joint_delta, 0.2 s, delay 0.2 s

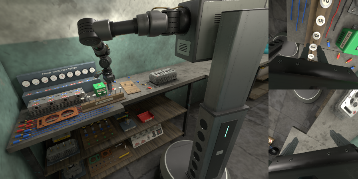R joints 123 35 -127 123 -62 14 -158, 450 -260 1103, 0 0 -100, 48 88 0, 110. L joints 88 86 -119 106 -60 -8 32, 313 581 900, 0 0 -100, 97 25 0, 26. Torso joints 837. Base. Camera -598 596 1341, 87 -19 -45, -24 -97 -6

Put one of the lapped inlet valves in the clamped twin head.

R500501500501500500500500 L515511516512469502504474 B500500500
